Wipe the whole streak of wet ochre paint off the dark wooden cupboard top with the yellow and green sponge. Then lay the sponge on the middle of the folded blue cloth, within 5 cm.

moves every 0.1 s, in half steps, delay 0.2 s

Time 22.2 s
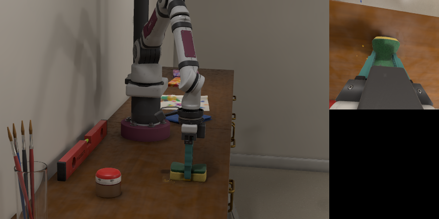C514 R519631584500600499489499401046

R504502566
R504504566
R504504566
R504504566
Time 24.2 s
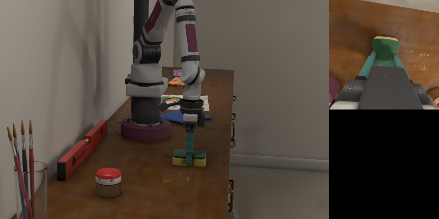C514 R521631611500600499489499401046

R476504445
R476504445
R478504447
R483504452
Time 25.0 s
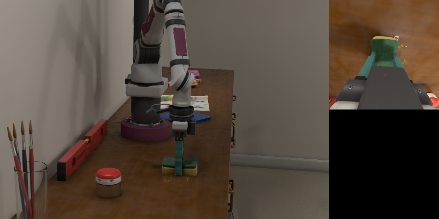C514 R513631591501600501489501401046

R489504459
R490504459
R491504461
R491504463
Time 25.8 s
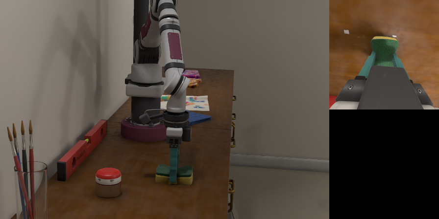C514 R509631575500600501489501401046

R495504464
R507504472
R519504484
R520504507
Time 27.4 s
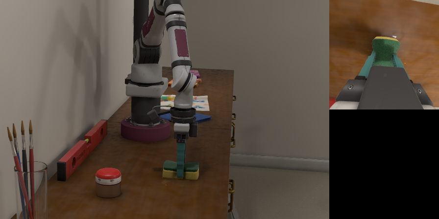C514 R515631587500600499489499401046

R510504553
R508504557
R508504557
R508502553
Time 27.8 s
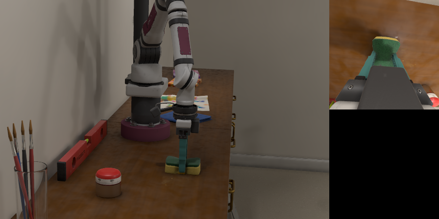C514 R516631597500600499489499401046

R507504548
R505504530
R503504514
hold
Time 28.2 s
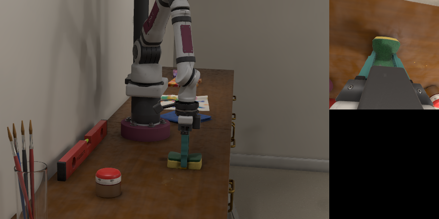C514 R518631606500600499489499401046

hold
R495504483
R491504461
R489502449
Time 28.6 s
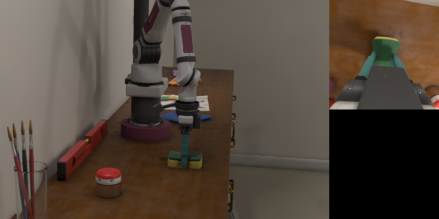C514 R518631606500600499489499401046

R488502443
R487504441
R487502441
R488502447
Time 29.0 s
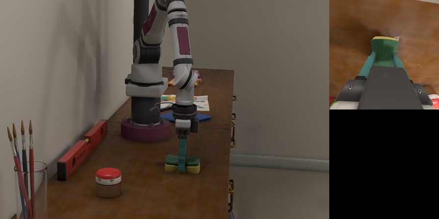C514 R516631595500600501489501401046

R491504453
R492504455
R492504457
R494502458
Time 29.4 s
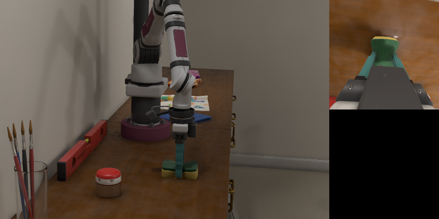C514 R513631585500600501489501401046

R495502460
R493504461
R493504461
R494502458
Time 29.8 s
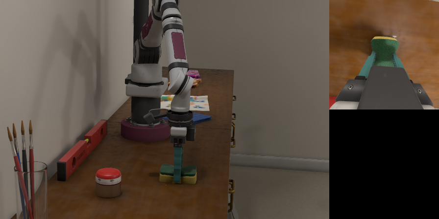C514 R512631576500600501489501401046

R493504461
R493504461
R495502460
R495504460
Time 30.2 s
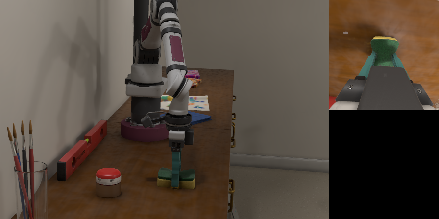C514 R511631568500600501489501401046

R494504465
R496504478
hold
hold
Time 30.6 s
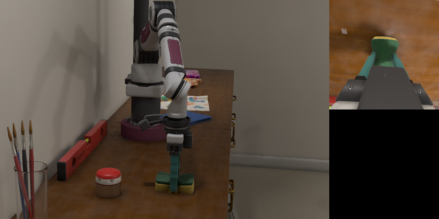C514 R509631561500600501489501401046

hold
R500478498
R500452500
R506436513
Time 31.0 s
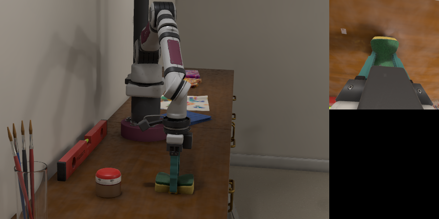C514 R509631561500600500489500401046

R514434530
R522454555
R533474579
R540488598
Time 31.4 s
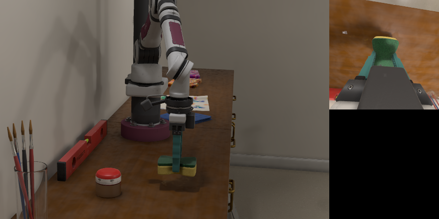C514 R511618565500600499489499401046

R546496607
R547500611
R547500613
R547500613
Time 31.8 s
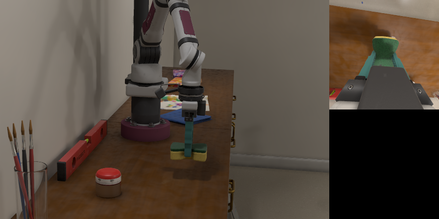C514 R520616586500600498489498401046

R547500613
R545500614
R545500614
R547500613
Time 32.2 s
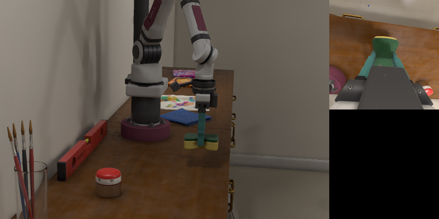C514 R530616610500600498489498401046

R547500613504500499500
R548498615
R545498614
R545500614
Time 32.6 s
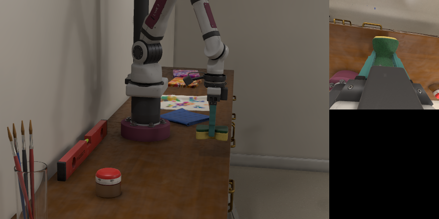C514 R540615634499600498489498401046

R545500614
R541500614
R534500618
R524500620
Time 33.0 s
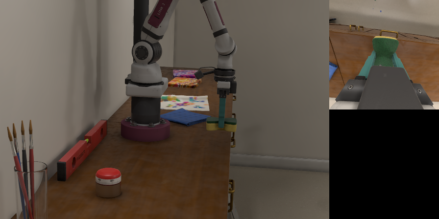C514 R550615658499600498489498401046

R514500621
R500500624
R490500624
R477498620
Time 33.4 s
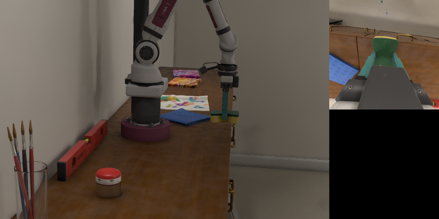C514 R554615683500600498489498401046

R467498618
R456500614
R447500609
R436500603
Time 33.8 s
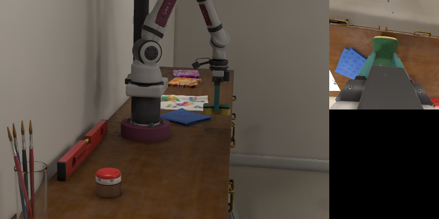C514 R549615709501600498489498401046

R426500597
R422502583
R424508571
R440524552
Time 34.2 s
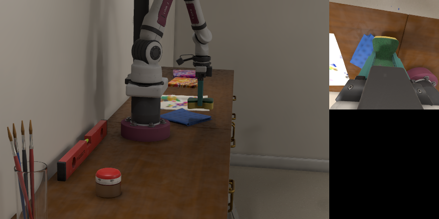C514 R535615730501600498489498401046

R463538531
R481542516
R491536508
R498522502
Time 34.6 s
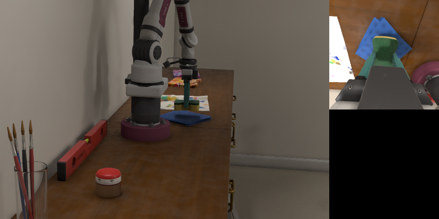C514 R524621739501600499489499401046

hold
hold
hold
R500500500500500500534
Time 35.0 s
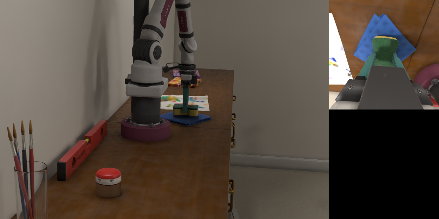C514 R524625740500600500489500401046

hold
hold
hold
hold
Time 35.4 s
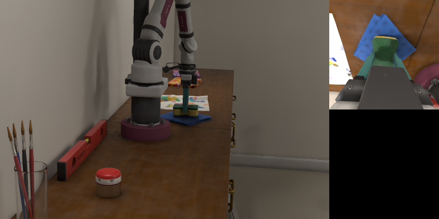C514 R524625740500600500489500401057

hold
R500496500
R500478500
R500454500
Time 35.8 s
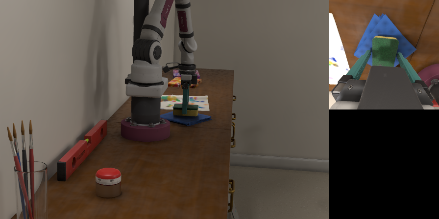C514 R524625740500600500489500401080

R500430500
R500416500
R500428500
R500450500
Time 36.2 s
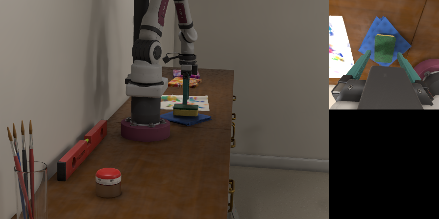C514 R524613740500600501489501401080

R500474500
hold
hold
R500500500
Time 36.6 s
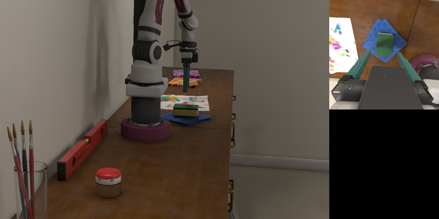C514 R524604740500600500489500401080

hold
hold
hold
hold
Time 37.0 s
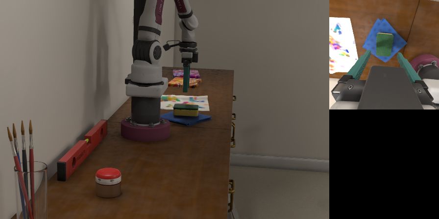C514 R524604740500600500489500401080

hold
hold
hold
hold
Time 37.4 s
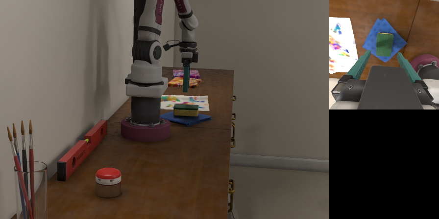C514 R524604740500600500489500401080

hold
hold
hold
hold
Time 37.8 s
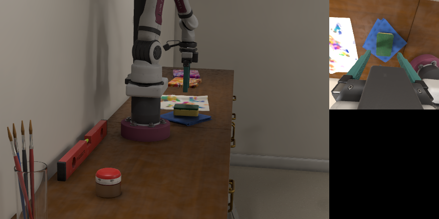C514 R524604740500600500489500401080

hold
hold
hold
hold
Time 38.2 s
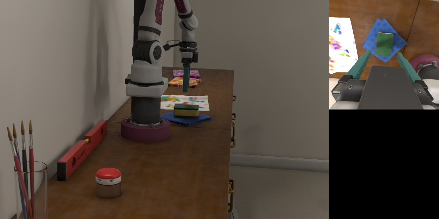C514 R524604740500600500489500401080

hold
hold
hold
hold
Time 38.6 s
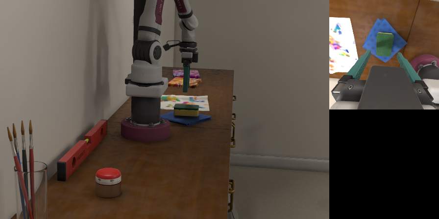C514 R524604740500600500489500401080

hold
hold
hold
hold
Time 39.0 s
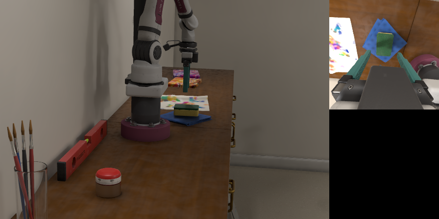C514 R524604740500600500489500401080

done
